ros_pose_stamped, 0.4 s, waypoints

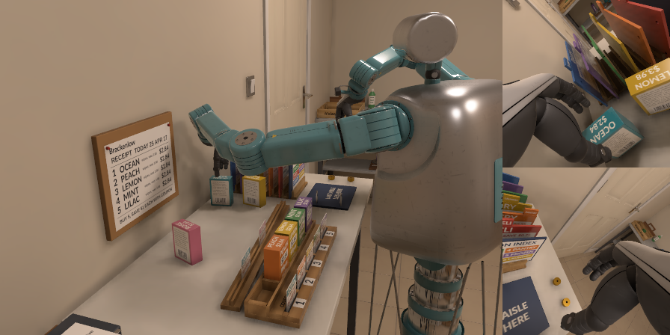R 430 -100 1084, 0 0 -100, 86 -50 0, 68, tips 15 5 124, 21 88 125, 4 88 125. L 627 299 978, 0 0 -100, -62 78 0, 68, tips 15 -5 125, 21 -88 126, 4 -89 126. Base. Camera -479 1052 1406, 74 -60 -30, -63 -77 -3
right_pose: {position: {x: 0.4300, y: -0.1000, z: 1.0838}, orientation: {x: -0.867, y: -0.498, z: 0.000, w: 0.000}}
right_gripper: {position: 0.0681}
right_thumb: {thumb_x: 0.0149, thumb_y: 0.0052, thumb_z: 0.1239}
right_index: {index_x: 0.0210, index_y: 0.0884, index_z: 0.1250}
right_middle: {middle_x: 0.0041, middle_y: 0.0884, middle_z: 0.1250}
left_pose: {position: {x: 0.6265, y: 0.2988, z: 0.9776}, orientation: {x: -0.329, y: 0.944, z: 0.001, w: 0.001}}
left_gripper: {position: 0.0680}
left_thumb: {thumb_x: 0.0152, thumb_y: -0.0054, thumb_z: 0.1245}
left_index: {index_x: 0.0213, index_y: -0.0881, index_z: 0.1256}
left_middle: {middle_x: 0.0040, middle_y: -0.0886, middle_z: 0.1256}
base: {forward: 0.0000, left: 0.0000, turn_left: 0.000}

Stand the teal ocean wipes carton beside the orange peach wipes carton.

right_pose: {position: {x: 0.4301, y: -0.1001, z: 1.0836}, orientation: {x: -0.867, y: -0.498, z: 0.000, w: 0.001}}
right_gripper: {position: 0.0684}
right_thumb: {thumb_x: 0.0148, thumb_y: 0.0052, thumb_z: 0.1239}
right_index: {index_x: 0.0210, index_y: 0.0885, index_z: 0.1259}
right_middle: {middle_x: 0.0041, middle_y: 0.0884, middle_z: 0.1254}
left_pose: {position: {x: 0.6270, y: 0.2987, z: 0.9681}, orientation: {x: -0.336, y: 0.942, z: 0.001, w: 0.001}}
left_gripper: {position: 0.0616}
left_thumb: {thumb_x: 0.0152, thumb_y: -0.0104, thumb_z: 0.1245}
left_index: {index_x: 0.0213, index_y: -0.0841, index_z: 0.1256}
left_middle: {middle_x: 0.0040, middle_y: -0.0836, middle_z: 0.1256}
